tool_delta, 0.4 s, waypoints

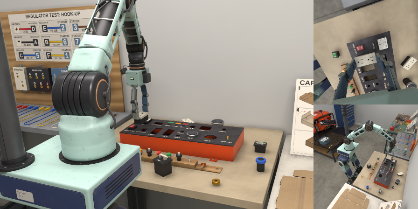R -94 422 1339, 0 100 0, 44 0 90, 71. Base. Camera 560, -2 28 96, 100 6 0

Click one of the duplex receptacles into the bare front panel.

R432492513500500499489 B500500500
